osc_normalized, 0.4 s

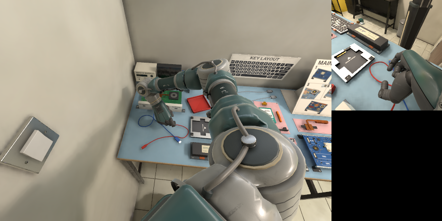R 372 -351 63, -26 -43 -86, -87 49 2, 15, tips 17 26 107, 17 67 108, 7 43 74, -10 40 66, -21 39 59. Base. Head -42 55. Camera 107 -53 719, 42 -38 -82, -67 -74 0

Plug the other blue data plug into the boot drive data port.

[-0.120, 0.012, -0.004, 0.010, 0.010, -0.441, 0.70, 0.000, 0.000, 0.000, 0.000, 0.000, 0.000, 0.000, 0.000, 0.000, 0.000, 0.000, 0.000, 0.000, 0.000, 0.000, 0.000, 0.000, 0.000, 0.000, 0.000]
